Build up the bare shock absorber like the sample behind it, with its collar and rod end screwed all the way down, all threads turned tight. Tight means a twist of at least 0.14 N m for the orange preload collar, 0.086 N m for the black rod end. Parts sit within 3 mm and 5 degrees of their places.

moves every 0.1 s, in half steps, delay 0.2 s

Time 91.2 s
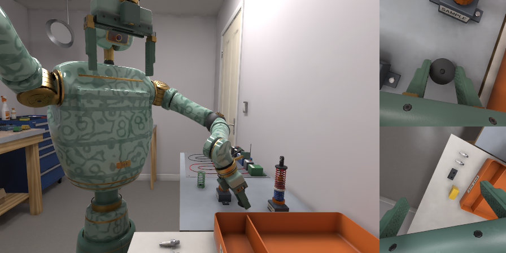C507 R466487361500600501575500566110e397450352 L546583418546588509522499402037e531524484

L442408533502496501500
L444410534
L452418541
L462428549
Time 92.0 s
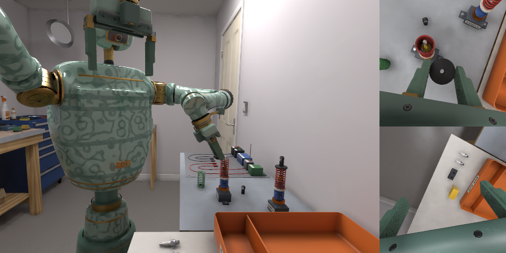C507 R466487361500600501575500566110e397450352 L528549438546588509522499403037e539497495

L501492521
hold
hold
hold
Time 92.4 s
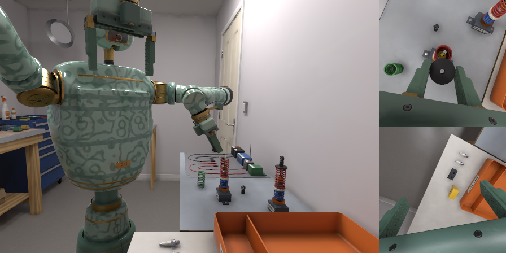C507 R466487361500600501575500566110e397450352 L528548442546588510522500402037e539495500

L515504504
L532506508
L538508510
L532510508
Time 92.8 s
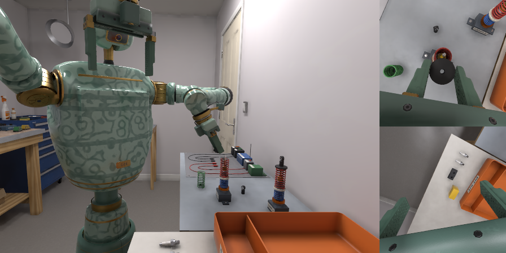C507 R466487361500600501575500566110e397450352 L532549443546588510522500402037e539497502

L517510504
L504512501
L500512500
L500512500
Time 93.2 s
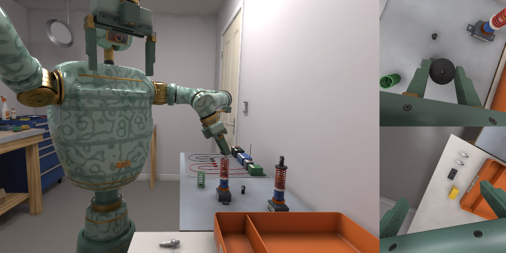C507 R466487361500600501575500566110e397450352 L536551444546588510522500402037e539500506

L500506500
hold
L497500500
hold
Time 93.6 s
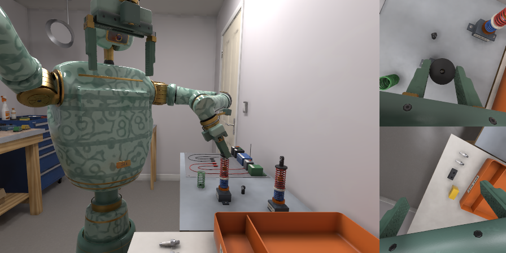C507 R466487361500600501575500566110e397450352 L536553444546588510522500402037e539501506

hold
L500506500e498512499
L500514500e499516502
L500518500e497516500
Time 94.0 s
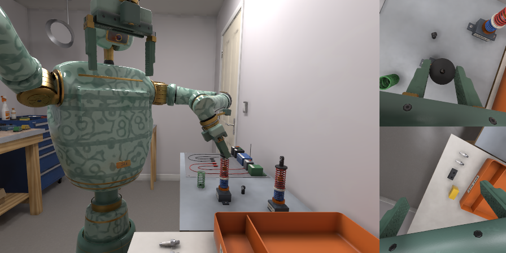C507 R466487361500600501575500566110e397450352 L536554444546588510522500402037e539502506

L500514500e499510502
Le498506499
L499504502
hold
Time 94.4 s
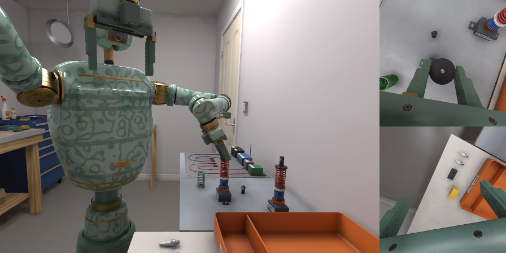C507 R466487361500600500575500566110e397450352 L536556444546588510522499402037e539504506

hold
L500504500502500501518
hold
hold
hold
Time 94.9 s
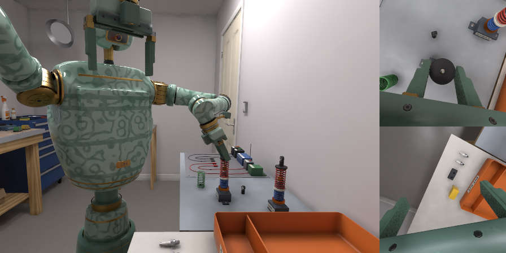C507 R466487361500600501575500566110e397450352 L536557444546588511522500402054e539505505

L499498502500498500500
L505500504497488503500
L515504507495474509500
L525510517493454515500
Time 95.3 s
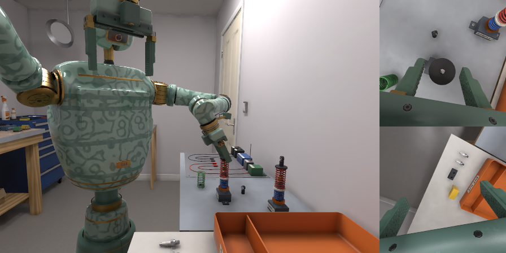C507 R466487361500600501575500566110e397450352 L536557444545589511524500403055e539504505

L531516528489438520493
L533520532486428520500
L533526532483420517491
L530528527481416513500
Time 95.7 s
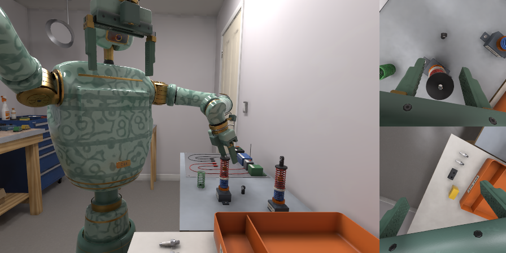C507 R466487361500600501575500566110e397450352 L542560448528594520559500419048e539503510

L529528521481416510493
L527530517482416506500
L526530513482414503500
L522530510483414499500
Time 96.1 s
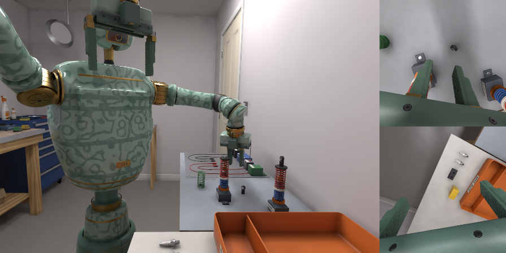C507 R466487361500600501575500566110e397450352 L549566453505598518596500471032e538505517

L521530509484414497497
L515530507485420496500
L510530503488432493500
L506530502491450495500
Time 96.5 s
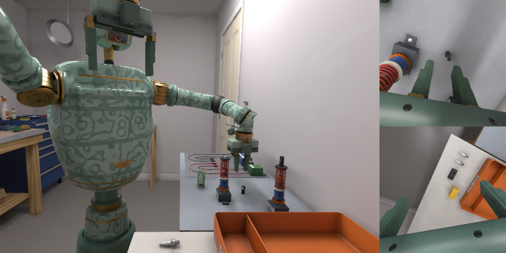C507 R466487361500600501575500566110e397450352 L554573456498600506593500537029e536506522

L502526501494470498500
L502514501497486497500
hold
hold
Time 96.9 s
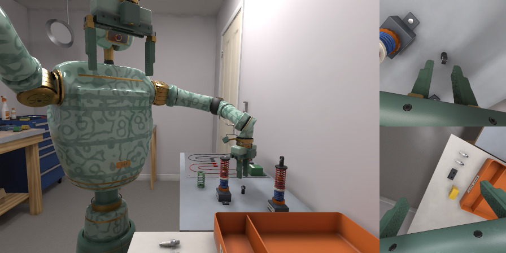C507 R466487361500600501575500566110e397450352 L556580456500600500576500565029e535508524

hold
hold
L501512498500502500500
L507528498502504501500
L507540498
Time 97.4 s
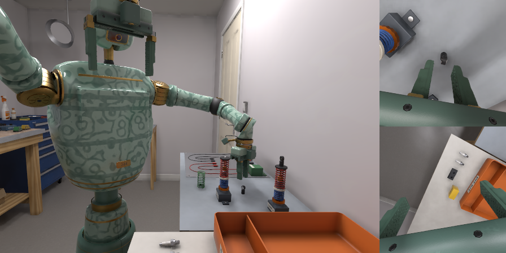C507 R466487361500600501575500566110e397450352 L556581456500600500576500565029e535509524

L504542498500502500500
L503536500
L502524501
hold
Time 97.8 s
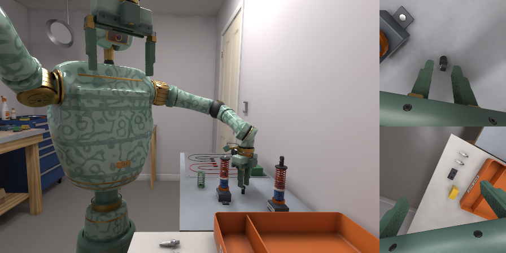C507 R466487361500600501575500566110e397450352 L557589455499600500577500564029e535513521

L498502499
hold
L500500500500500500488
hold
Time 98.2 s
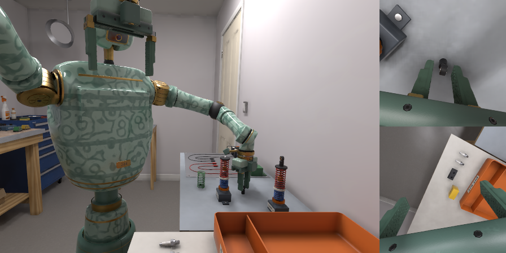C507 R466487361500600501575500566110e397450352 L557591455500600500577500564029e535513521

hold
hold
L499498502500500500483
hold
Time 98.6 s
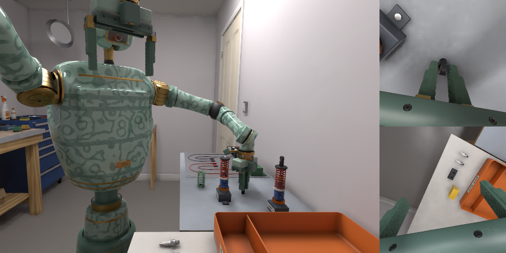C507 R466487361500600501575500566110e397450352 L557591455499600500577500564017e535514521

hold
hold
hold
hold
L503480500500496500500
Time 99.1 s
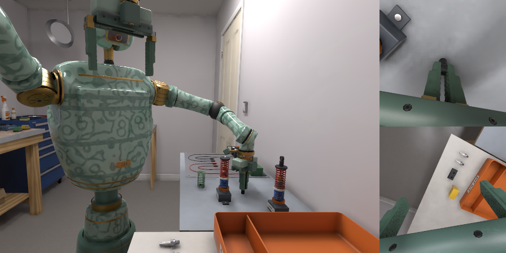C507 R466487361500600501575500566110e397450352 L557591455499600500577500564008e535513521

L507460501502486501500
L507440501503468503500
L501426498505450504500
L484412492503442503500
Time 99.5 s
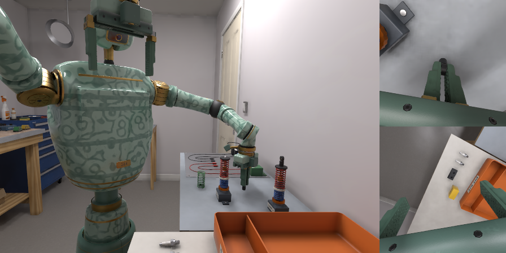C507 R466487361500600501575500566110e397450352 L559583455499600501568500573008e536510522

L467402486500442500500
L457398483498440499500
L453400482498438499500
L453408482500440500500
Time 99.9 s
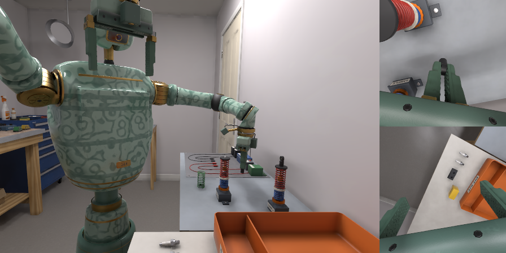C507 R466487361500600501575500566110e397450352 L553562453498600501529500596008e537501523

L452422479500444500500
L449446474500450500500
L447468470500458500500
L456484472501470498500
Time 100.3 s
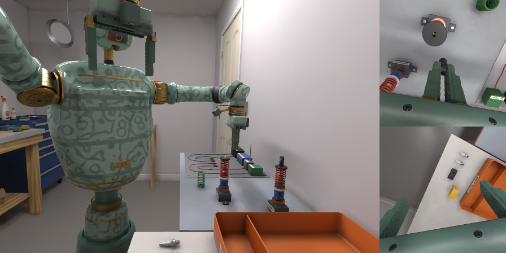C507 R466487361500600501575500566110e397450352 L542545448499600500487500599008e538492521

L468496479500480497500
L482500490498490499500
hold
hold
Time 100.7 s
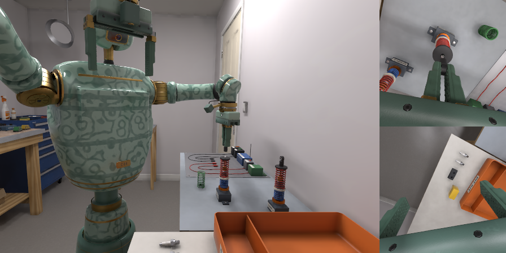C507 R466487361500600501575500566110e397450352 L535544443501600500471500596008e538489516

L500500500
L498502499
L500508500
L502516501500500503500
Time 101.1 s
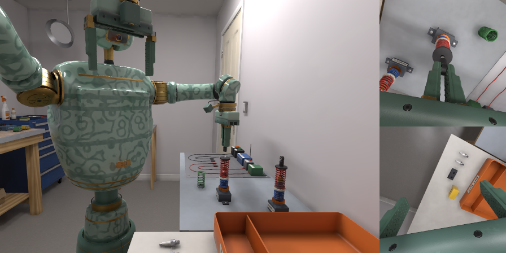C507 R466487361500600501575500566110e397450352 L535544443500600500471500596008e538489517

L502518501
L500516500500500500500
L500514500
L497514500
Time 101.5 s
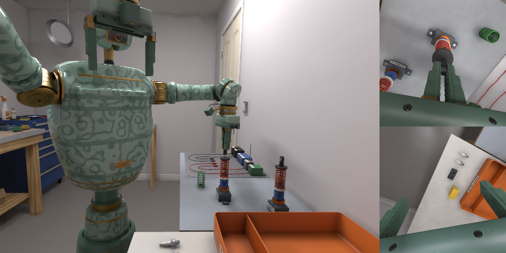C507 R466487361500600501575500566110e397450352 L536548443499600500471500596008e538491516

hold
hold
hold
L498510499502540501500
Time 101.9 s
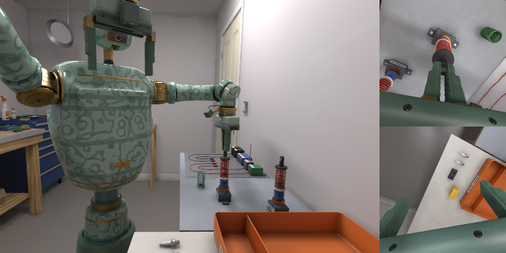C507 R466487361500600500575500566110e397450352 L536548443500600500471500596008e538491516

L498510499502582501500
L500506500499602502500
L498504499500610500500
L498504499502614501500
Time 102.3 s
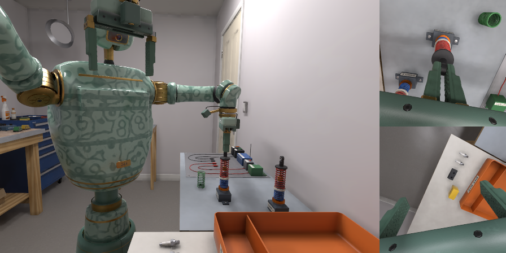C507 R466487361500600501575500566110e397450352 L536549443500600500520500598008e538494516

L498502499502614501500
L500502500500612500500
L500502500500614500500
L500502500501614498500
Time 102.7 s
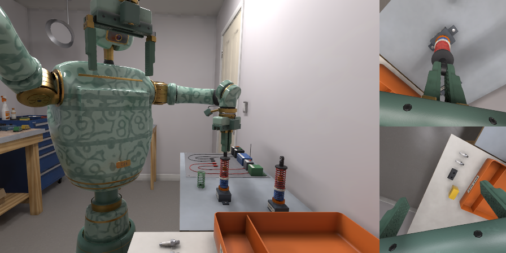C507 R466487361500600501575500566110e397450352 L535549443500600500587501549008e538498516

L502502501501614498500e498526496
L502500501501614498500
L502500501501614498500
L502500501501612498500
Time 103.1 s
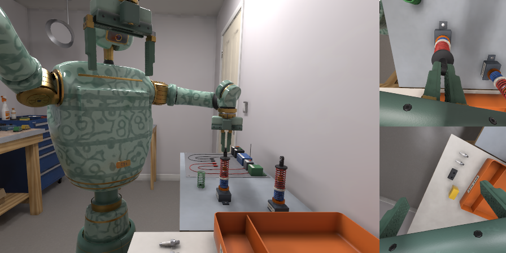C507 R466487361500600501575500566110e397450352 L535549443499600500594501465008e538503516

L504500501501612498500e497528495
L504498501501614498500
L504498501500614497500
L506498499500614497500
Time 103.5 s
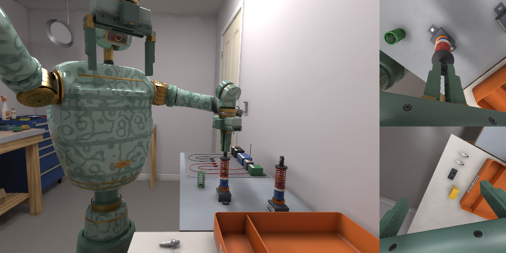C507 R466487361500600501575500566110e397450352 L535549443499600500535501406008e537508515

L506498499500614497500e495530491
L504496498500614497500
L505496497500614497500
L505496497500612497500e497510495
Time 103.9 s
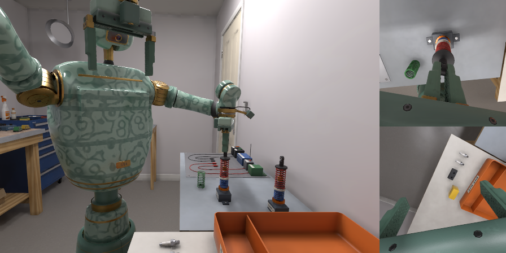C507 R466487361500600501575500566110e397451352 L535549444499600501452500412008e536514513

L505496497500608497500e500498500
L505496497498580499500
L504496495498548499521e501496498
L504496495500522497500
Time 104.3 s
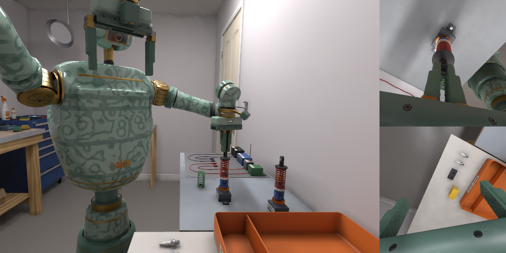C507 R466487362500600500575500566110e397450352 L535549444499600500405499469008e536516513

hold
L499498502500502500500
L499498502500494500500
L499498502500458500500
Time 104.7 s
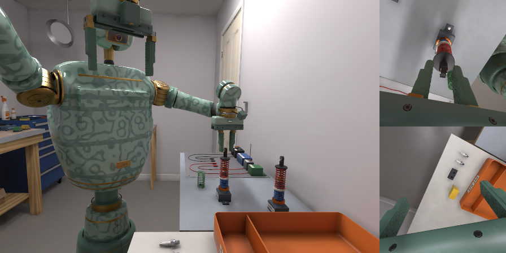C507 R466487361500600501575500566110e397450352 L535549443500600500402500478029e536515513

L500498500497420500500
L499500502497398500500
L499500502500390500500
L499498502500386500500
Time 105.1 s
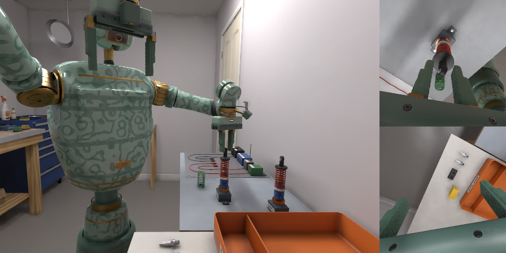C507 R466487361500600501575500566110e397450352 L536549443500600500426500433029e537510514

L500498500498386499500
L500500500497386500500e502482504
L497500500499386502500
L499500502499386502500
